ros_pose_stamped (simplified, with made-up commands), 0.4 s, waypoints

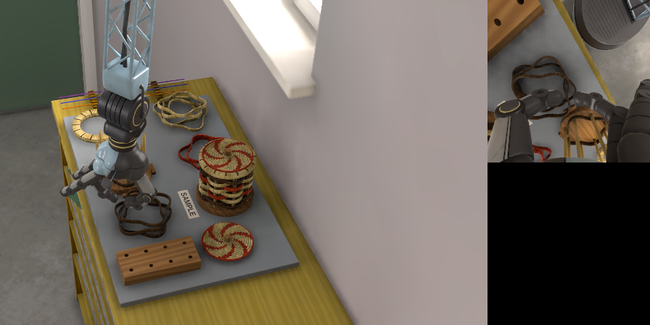R 529 18 60, -4 4 -100, -73 68 6, 16, tips 0 -22 158, 30 124 158, 0 18 160, -30 123 159. Base. Camera 119 -1235 1315, 38 66 -65, 89 -45 7
pose: {position: {x: 0.5289, y: 0.0176, z: 0.0599}, orientation: {x: 0.397, y: -0.918, z: -0.026, w: 0.012}}
gripper: {position: 0.0162}
thumb: {thumb_x: 0.0000, thumb_y: -0.0217, thumb_z: 0.1580}
index: {index_x: 0.0303, index_y: 0.1238, index_z: 0.1578}
middle: {middle_x: 0.0000, middle_y: 0.0177, middle_z: 0.1599}
ring: {ring_x: -0.0303, ring_y: 0.1230, ring_z: 0.1586}
base: {forward: 0.0000, left: 0.0000, turn_left: 0.000}

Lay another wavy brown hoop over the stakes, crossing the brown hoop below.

pose: {position: {x: 0.5281, y: 0.0170, z: 0.0385}, orientation: {x: 0.391, y: -0.920, z: -0.023, w: 0.016}}
gripper: {position: 0.0160}
thumb: {thumb_x: 0.0000, thumb_y: -0.0214, thumb_z: 0.1580}
index: {index_x: 0.0303, index_y: 0.1254, index_z: 0.1570}
middle: {middle_x: 0.0000, middle_y: 0.0182, middle_z: 0.1597}
ring: {ring_x: -0.0303, ring_y: 0.1254, ring_z: 0.1562}
base: {forward: 0.0003, left: 0.0000, turn_left: 0.000}
